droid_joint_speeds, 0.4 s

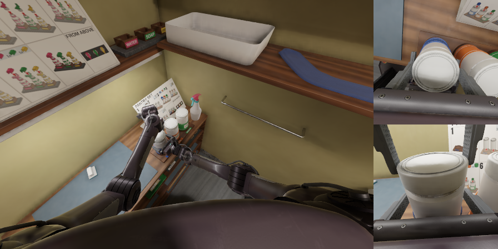R joints 27 2 -67 41 7 21 31, 566 122 915, 63 74 -24, 76 -65 0, 108. L joints 26 -6 -17 68 34 -95 39, 567 121 989, 0 0 -100, 82 -58 0, 90. Torso joints 947. Base. Head -7 53. Camera 129 -9 1650, 60 -7 -80, -12 -99 0

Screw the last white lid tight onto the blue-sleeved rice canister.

[0.00, 0.01, 0.00, 0.01, 0.00, 0.00, 0.00, 0.47, -0.07, 0.03, 0.15, 0.10, -0.89, -0.01, -1.12, 0.27, 0.000, 0.000, 0.000, 0.000, 0.00, 0.00]
